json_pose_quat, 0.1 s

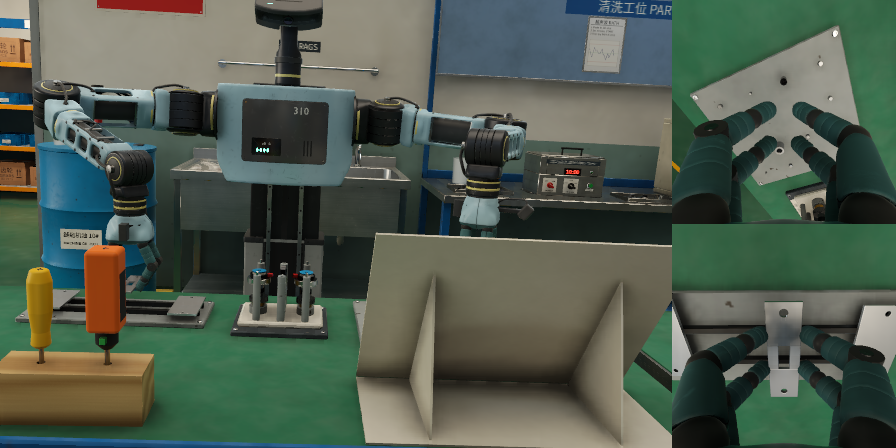R 391 -275 51, 0 0 -100, 0 100 0, 25, tips 18 -21 130, 19 21 130, -19 20 130, -19 -21 131. L 462 374 126, 0 0 -100, 92 -40 0, 13, tips 18 15 132, 19 -15 131, -19 -15 131, -19 15 131. Base. Camera 1563 62 415, -98 4 -19, 4 100 5
{"right": {"position": [0.391, -0.275, 0.051], "rotation": [0.000, 0.002, -1.000, -0.001], "gripper": 0.025, "thumb": [0.018, -0.021, 0.130], "index": [0.019, 0.021, 0.130], "middle": [-0.019, 0.020, 0.130], "ring": [-0.019, -0.021, 0.131]}, "left": {"position": [0.462, 0.374, 0.126], "rotation": [0.001, -0.836, -0.548, -0.001], "gripper": 0.013, "thumb": [0.018, 0.015, 0.132], "index": [0.019, -0.015, 0.131], "middle": [-0.019, -0.015, 0.131], "ring": [-0.019, 0.015, 0.131]}, "base": [0.000, 0.000, 0.000]}

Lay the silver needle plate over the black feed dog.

{"right": {"position": [0.398, -0.215, 0.082], "gripper": 0.010, "thumb": [0.019, -0.012, 0.127], "index": [0.019, 0.007, 0.126], "middle": [-0.019, 0.007, 0.126], "ring": [-0.019, -0.007, 0.126]}, "left": {"position": [0.462, 0.374, 0.125], "rotation": [0.001, -0.836, -0.548, 0.000], "index": [0.019, -0.014, 0.131]}}
